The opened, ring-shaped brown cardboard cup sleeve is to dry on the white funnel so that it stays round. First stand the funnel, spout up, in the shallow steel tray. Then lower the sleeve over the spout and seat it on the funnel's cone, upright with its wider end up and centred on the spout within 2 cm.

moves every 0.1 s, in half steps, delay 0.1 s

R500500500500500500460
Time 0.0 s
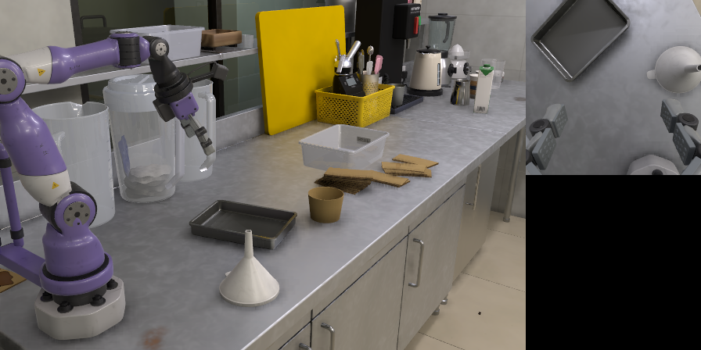C521 R467573493532590529546512412082

R502502498500502500500
R504508497500506498500
R507516493499514494500
R510524485497522490500
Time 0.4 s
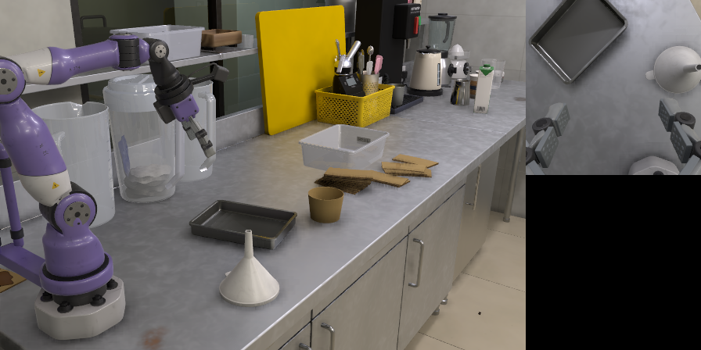C521 R468575492536590527542511410063

R515530480498526488500
R517532476496530487500
R517534474494532487500
R515534474494532485500
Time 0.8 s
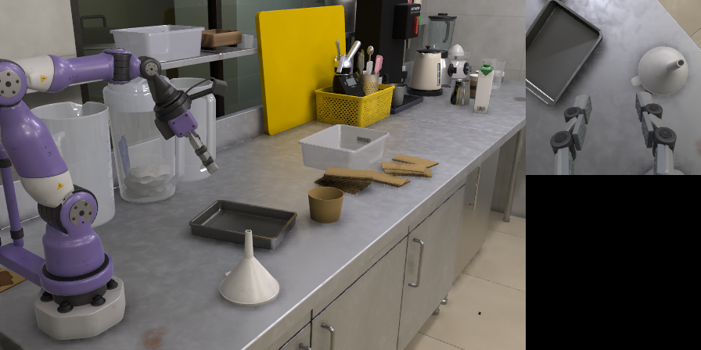C521 R471581488547587517525506403042

R515534474496532485500
R517534474496532485500
R517534474496532485500
R515534476496532485500
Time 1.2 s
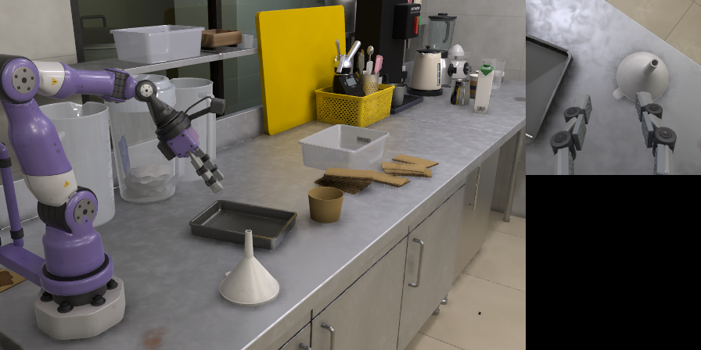C521 R475589482559581501501501400042

R515534476496532485500
R515534474496532485500
R515532476496532485500
R513530477496530485500
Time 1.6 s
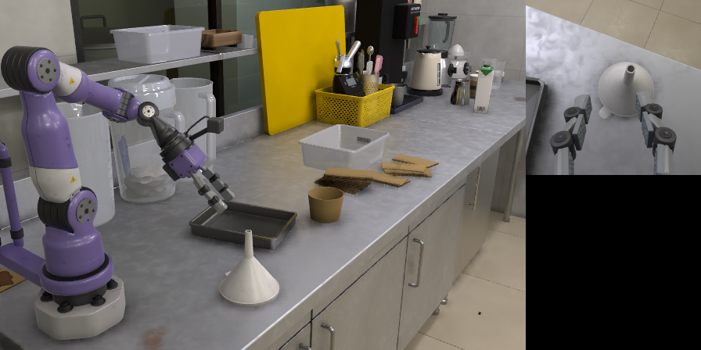C521 R479597476566573481473500404042

R510524481497522490500
R508518487499516494500
R503510492499510496500
hold
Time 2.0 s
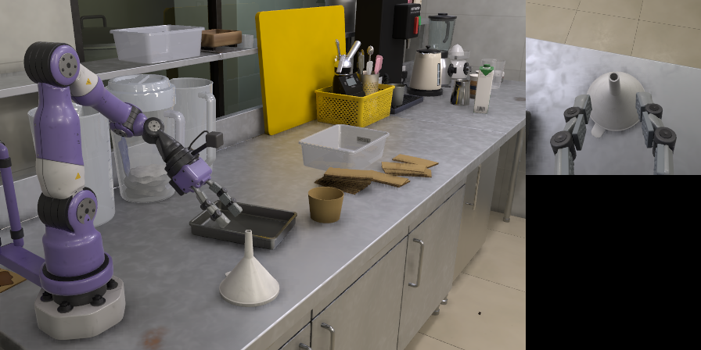C521 R481601473567569472461500408042

R500500500
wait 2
R504504499
R508508497
R515518494
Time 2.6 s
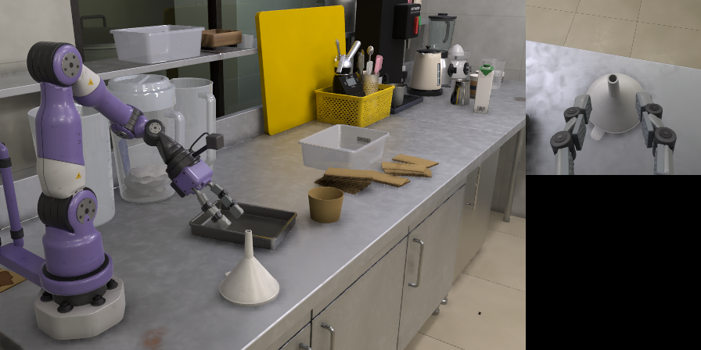C521 R481602473567568471461500408042

R526526489
R530532486
R530532486
R524526489
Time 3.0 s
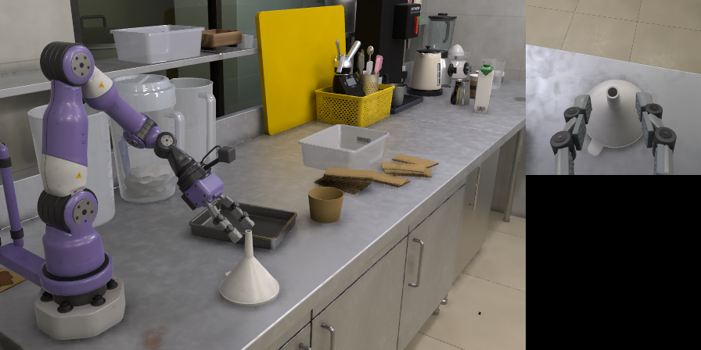C521 R487608470567568471460500408042

R517518494
R510510497
R504504499
hold
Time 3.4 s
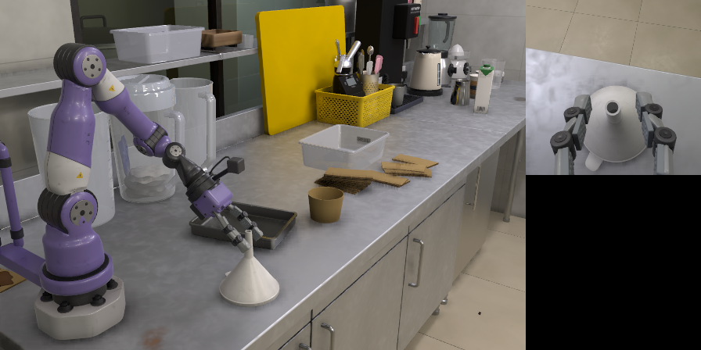C521 R490612469567568471461500408042

hold
R500500500500500500471
hold
hold
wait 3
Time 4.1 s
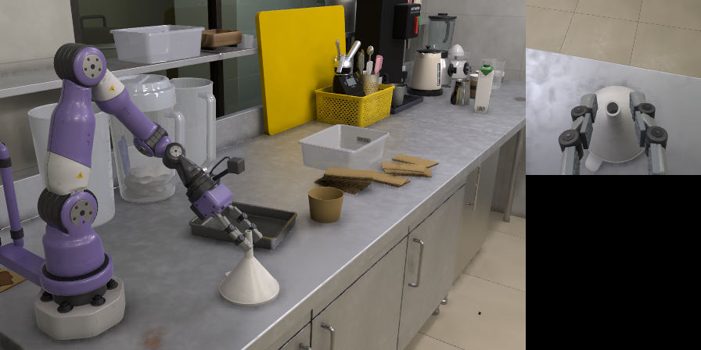C521 R490612469567568471461500408022

hold
hold
R500488500
R499476504500498500500
R499464520500494500500
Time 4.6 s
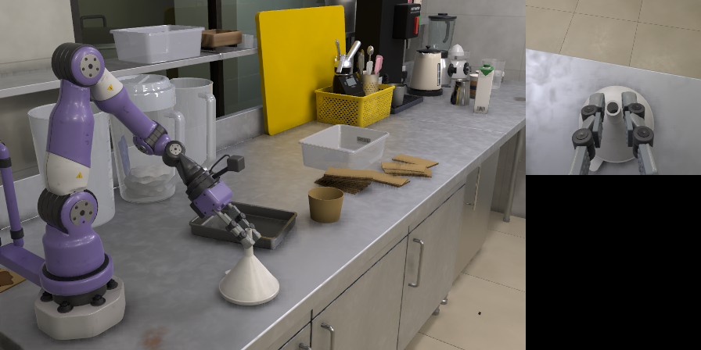C521 R490610469567568471461500408016

R499456540500486500500
R500458566500478500500
R497468588500470500500
R495476600500466500500
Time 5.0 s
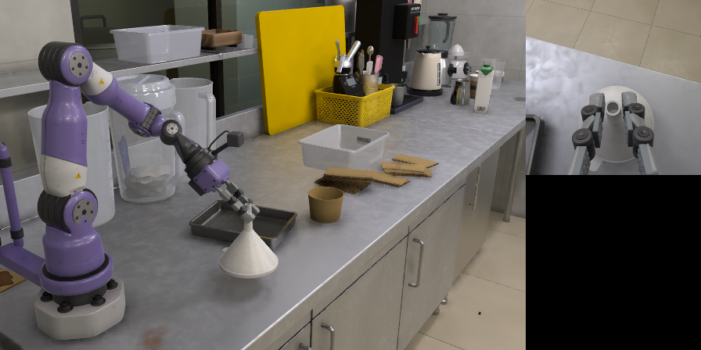C521 R490601480570568480473500404016

R495480604500464500500
R495484606500464500500
R494488608502462500500
R494494610502462500500
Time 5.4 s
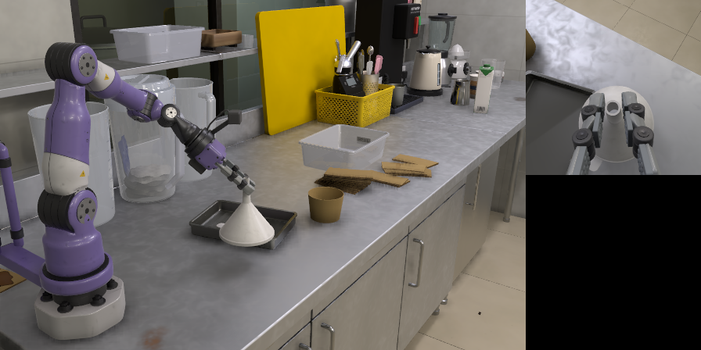C521 R488597503573568499499499400016

R492498610500462500500
R493502604500464500500
R494504596502466500500
R495504574502474498500
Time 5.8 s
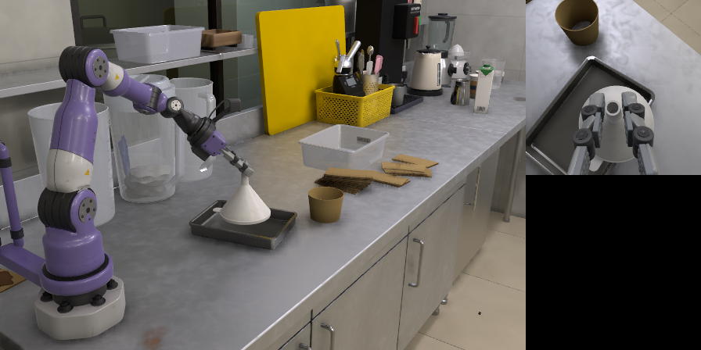C521 R487596528570569520528499404016

R496502548502482498500
R499502524
hold
R500502500
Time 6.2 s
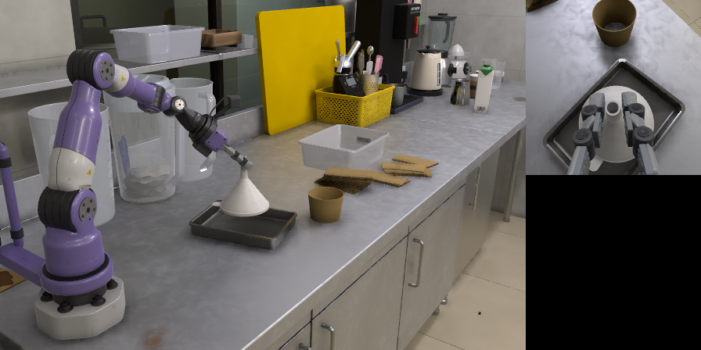C521 R486597535568568526536500407016

hold
hold
R500506500
R500516500
R500530498
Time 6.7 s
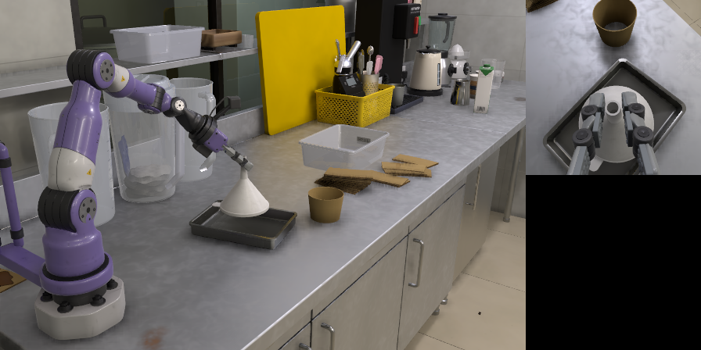C521 R486597535568568526536500407016

R500540498
R500544498
R500542498
R500532498
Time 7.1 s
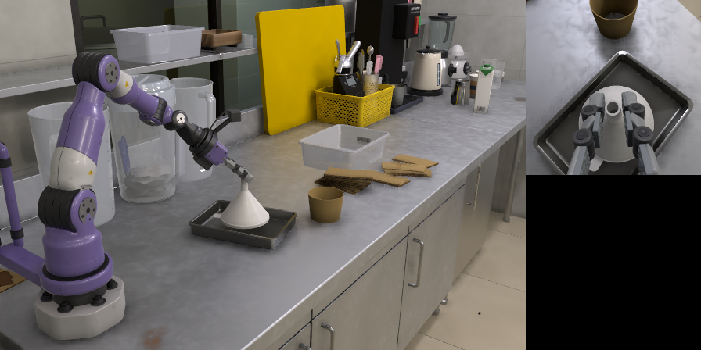C521 R486605535569568526536500407016

R500520500
R500510500
hold
hold
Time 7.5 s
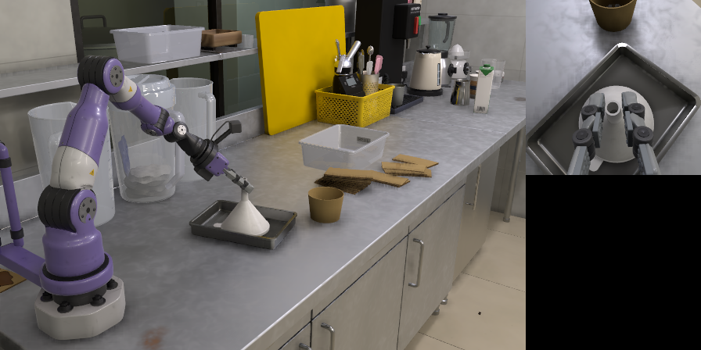C521 R486610535569568526536500407016

R500500500500500502518
hold
hold
hold
hold
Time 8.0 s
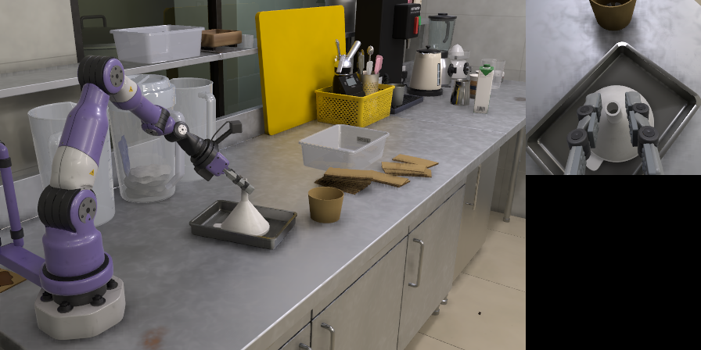C521 R486610534568568526536500407034

hold
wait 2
R494492497
R487480494
R481464494
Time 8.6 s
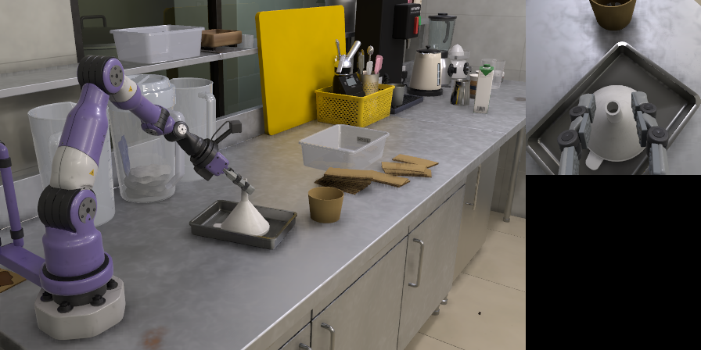C521 R486610534568568526536500407034

R479450493500500498500
R494440497
R516434504502502498500
R541430513504502497500
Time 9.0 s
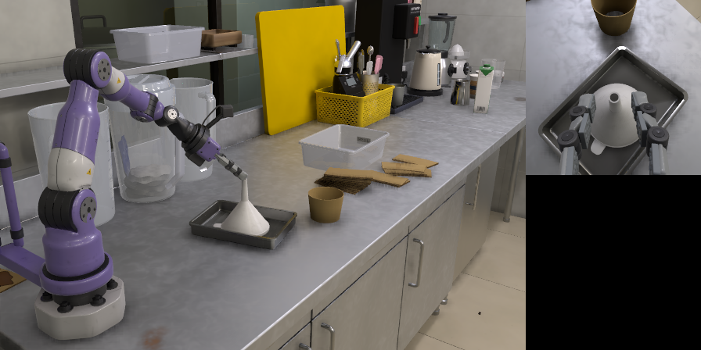C521 R483598533569568527536501407034

R558434517504502497500
R572446517506502497500
R581464516507502495500
R585496515507504493500
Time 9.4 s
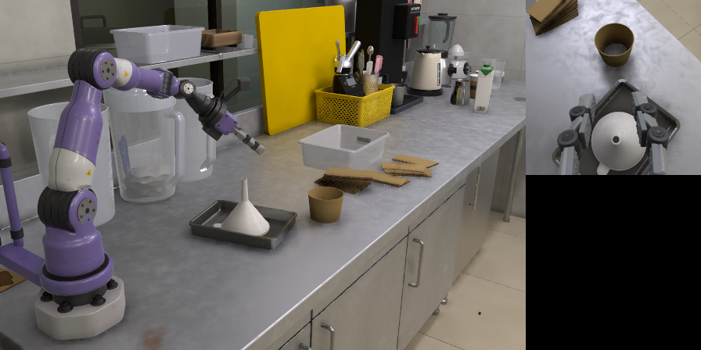C521 R494586536570566528535503406034

R583524513507504493500
R575550510507502493500
R566568504507502495500
R558578501506502497500
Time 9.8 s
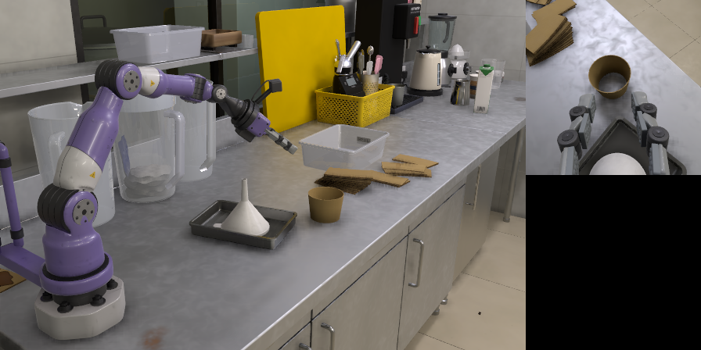C521 R512589539573561529532506406034

R552582501506502497500
R546582500504500497500
R540578499504500497500
R531560498
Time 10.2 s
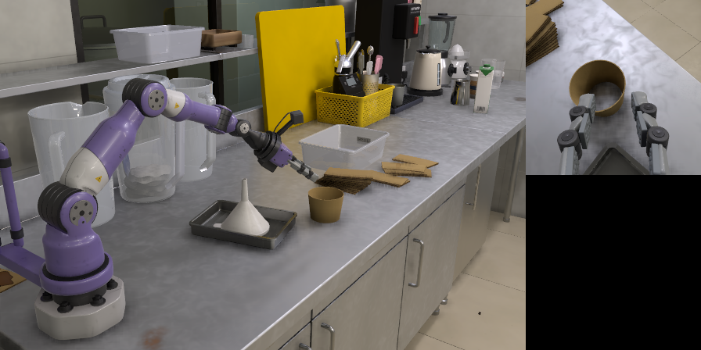C521 R525608539575558531531509406034

R519540496502500498500
R508520499
R502508500
hold
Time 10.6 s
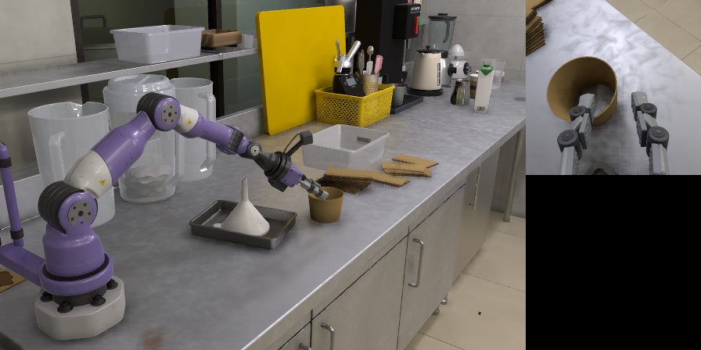C521 R529615539576557531531510406034

hold
R504504502
R511510505
R523518509
